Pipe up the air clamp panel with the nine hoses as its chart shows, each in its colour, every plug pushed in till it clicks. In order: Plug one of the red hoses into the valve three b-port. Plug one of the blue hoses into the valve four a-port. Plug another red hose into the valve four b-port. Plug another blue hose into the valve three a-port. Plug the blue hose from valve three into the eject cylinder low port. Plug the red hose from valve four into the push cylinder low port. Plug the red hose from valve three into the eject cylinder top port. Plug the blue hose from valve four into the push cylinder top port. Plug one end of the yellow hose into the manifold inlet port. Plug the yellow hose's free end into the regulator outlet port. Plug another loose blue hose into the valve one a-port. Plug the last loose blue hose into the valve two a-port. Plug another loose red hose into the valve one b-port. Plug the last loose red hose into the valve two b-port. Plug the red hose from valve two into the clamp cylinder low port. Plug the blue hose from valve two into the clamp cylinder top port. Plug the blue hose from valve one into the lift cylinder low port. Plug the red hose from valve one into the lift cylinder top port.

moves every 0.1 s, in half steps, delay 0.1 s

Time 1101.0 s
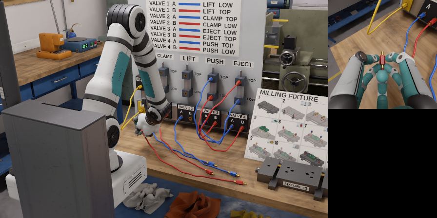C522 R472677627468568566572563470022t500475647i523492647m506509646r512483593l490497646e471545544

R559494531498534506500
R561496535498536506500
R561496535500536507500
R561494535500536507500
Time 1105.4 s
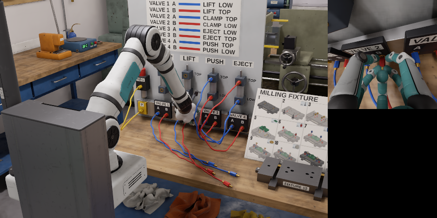C522 R524681666514567573507573432024t500475647i523492647m503514646r512483593l487502646e482563561

R508494513
R508496513
hold
hold
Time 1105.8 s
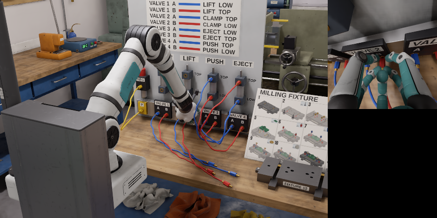C522 R524681666514567573507573432025t500475647i523492647m501515646r512483593l486504646e482564561

R503496512
R499496514
hold
R505494511
R507492508
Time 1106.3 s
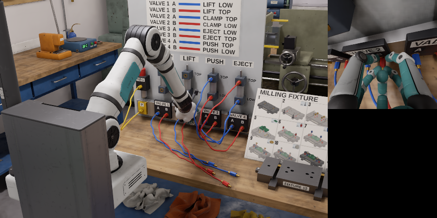C522 R524681667514567573507573432025t500475647i523492647m502515646r512483593l486503646e481564561

R508492506
R508496506
hold
R505500506
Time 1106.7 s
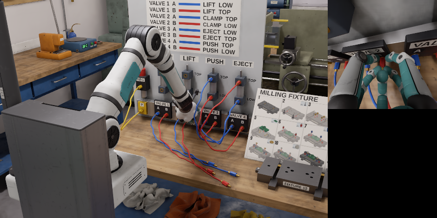C522 R524681667514567573507573432024t500476647i523493647m502515646r512483593l487503646e482564561

R502500507
R501498508
R501496508
R501494508
